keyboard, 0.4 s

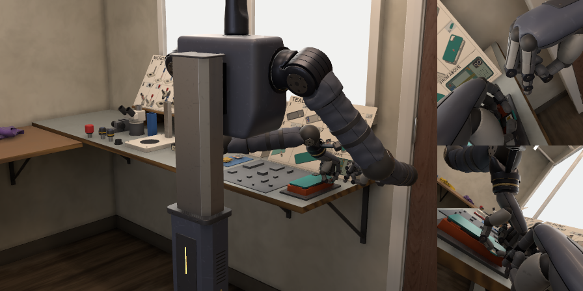R 444 610 1840, -50 70 51, -49 -71 50, 0, tips 21 44 80, 17 47 124, 6 43 74, -10 40 66, -22 39 60. L 395 631 1867, 3 100 0, -73 2 -68, 4, tips 17 -33 107, 18 -59 108, 6 -44 67, -10 -42 59, -21 -40 53. Base. Camera 1479, 0 25 97, 100 1 0

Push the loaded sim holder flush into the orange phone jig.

L> a3 w4 x3
